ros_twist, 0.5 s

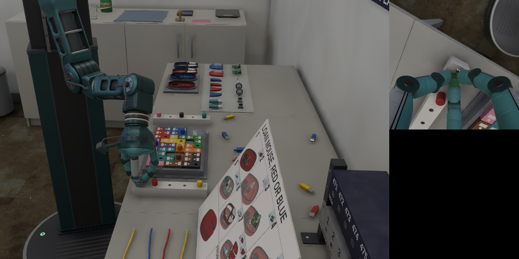R 467 181 43, 0 0 -100, -96 29 0, 10, tips 0 -13 152, 12 7 152, -11 6 153. Base. Camera 1399 95 687, -85 22 -47, 24 97 0

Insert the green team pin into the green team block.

twist: {linear: {x: -0.005, y: 0.012, z: 0.071}, angular: {x: 0.00, y: 0.00, z: 0.03}}
gripper: {position: 0.000}
thumb: {thumb_x: 0.000, thumb_y: 0.000, thumb_z: 0.000}
index: {index_x: 0.000, index_y: 0.000, index_z: 0.000}
middle: {middle_x: 0.000, middle_y: 0.000, middle_z: 0.000}
cmd_vel: {linear: {x: 0.000, y: 0.000}, angular: {z: 0.000}}
